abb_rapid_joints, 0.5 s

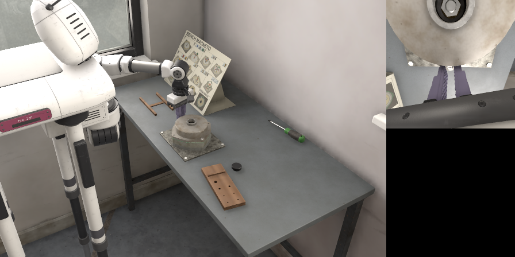R joints -79 101 82 123 77 91 31, 620 107 71, 0 0 -100, -97 -23 0, 13. Torso joints 579. Base. Camera -118 -1211 1065, 42 70 -57, 85 -52 0
MoveAbsJ [-78.8,100.9,81.8,123.5,76.7,90.6,31.1], vmax, fine, tool0;
g_MoveTo 13.3;
Set_torso [578.6];
Set_base [0.0,0.0,0.0];

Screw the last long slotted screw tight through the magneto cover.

MoveAbsJ [-79.3,103.1,82.6,123.8,75.3,88.8,6.1], vmax, fine, tool0;
g_MoveTo 0.3;
Set_torso [577.2];
